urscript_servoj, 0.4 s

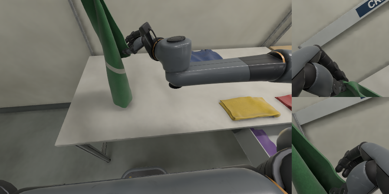R joints 81 73 -80 136 13 -48 153, 541 31 1152, 33 81 -49, 94 -27 19, 32, tips 17 23 123, 26 72 124, 6 72 125, -15 72 121. L joints 105 77 -56 120 76 -86 72, 542 112 1337, 35 -9 -93, -94 -3 -35, 0, tips 14 -42 123, 24 -50 125, 6 -52 125, -13 -47 121. Torso joints 618. Base. Head -5 52. Camera 125 -6 1365, 61 -5 -79, -9 -100 0
servoj([1.4109, 1.2780, -1.3897, 2.3774, 0.2263, -0.8370, 2.6739]) # right
rq_move(171) # right
set_thumb([0.017, 0.023, 0.123]) # right
set_index([0.026, 0.072, 0.124]) # right
set_middle([0.006, 0.072, 0.125]) # right
set_ring([-0.015, 0.072, 0.121]) # right
servoj([1.8275, 1.3420, -0.9694, 2.1002, 1.3316, -1.4939, 1.2632]) # left
rq_move(255) # left
set_thumb([0.014, -0.042, 0.123]) # left
set_index([0.024, -0.050, 0.125]) # left
set_middle([0.006, -0.052, 0.125]) # left
set_ring([-0.013, -0.047, 0.121]) # left
set_torso([0.618])
set_base([0.000, 0.000, 0.0000])
set_head([-0.0857, 0.9085])

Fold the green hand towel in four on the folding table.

servoj([1.4302, 1.2624, -1.4142, 2.3636, 0.2144, -0.8390, 2.6908]) # right
rq_move(164) # right
set_thumb([0.017, 0.022, 0.123]) # right
servoj([1.8286, 1.3415, -0.9690, 2.0986, 1.3325, -1.4946, 1.2609]) # left
rq_move(254) # left
set_thumb([0.023, -0.082, 0.100]) # left
set_index([0.022, -0.025, 0.111]) # left
set_middle([0.006, -0.038, 0.118]) # left
set_ring([-0.012, -0.048, 0.121]) # left
set_base([0.000, 0.000, -0.0002])
